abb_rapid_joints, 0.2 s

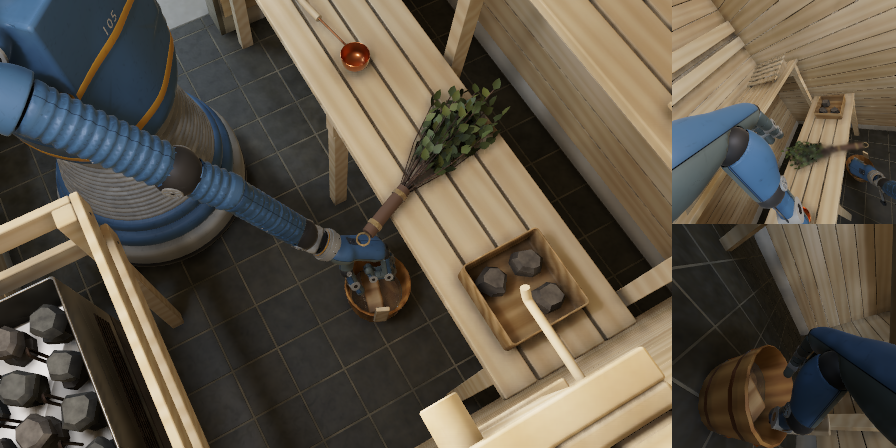R joints 50 -9 -7 17 16 20 -57, 800 -166 166, 41 -39 -82, 77 63 8, 45, tips 26 26 198, 26 124 200, 11 69 116, -18 64 103. L joints 153 30 59 109 107 67 -110, 591 109 1086, 0 0 -100, -100 0 0, 154, tips 26 17 196, 37 -167 198, 7 -168 200, -22 -169 194. Torso joints 45. Camera 840 -692 1903, -11 36 -93, 96 29 0
T_ROB_R: MoveAbsJ [49.9,-9.3,-6.9,17.1,16.4,20.2,-57.1], vmax, fine, tool0;
T_ROB_R: g_MoveTo 44.5;
T_ROB_R: Set_thumb [26.4,26.3,197.9];
T_ROB_R: Set_index [26.3,124.5,199.7];
T_ROB_R: Set_middle [11.0,69.0,116.3];
T_ROB_R: Set_ring [-18.3,63.9,103.1];
T_ROB_L: MoveAbsJ [153.2,29.5,58.7,109.3,106.8,66.9,-109.9], vmax, fine, tool0;
T_ROB_L: g_MoveTo 153.6;
T_ROB_L: Set_thumb [26.4,17.3,196.4];
T_ROB_L: Set_index [37.1,-167.1,198.5];
T_ROB_L: Set_middle [7.1,-167.7,199.6];
T_ROB_L: Set_ring [-22.1,-168.5,193.7];
Set_torso [45.3];

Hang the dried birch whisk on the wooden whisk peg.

T_ROB_R: g_MoveTo 44.9;
T_ROB_R: Set_thumb [26.3,25.6,197.8];
T_ROB_R: Set_index [26.4,123.5,199.7];
T_ROB_R: Set_middle [11.0,70.0,119.4];
T_ROB_R: Set_ring [-18.3,64.5,105.5];
